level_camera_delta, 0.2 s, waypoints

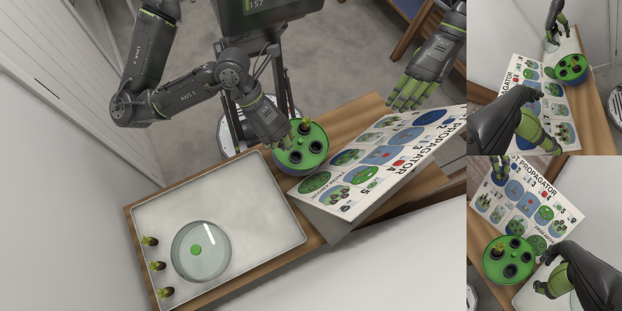R 47 624 299, 2 100 3, 71 1 -71, 39, tips 15 20 125, 24 74 125, 6 74 125, -10 40 66, -21 39 60. L 366 593 405, 1 100 -1, 61 0 79, 96, tips 15 12 123, 21 -106 124, 4 -106 125, -13 -107 122, -28 -104 102. Base. Camera 811, -9 93 37, 100 9 0

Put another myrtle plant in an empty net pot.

R457505470499514501499t500500500i500500500m500500500l499500499 L501500500500500500500 B500500500
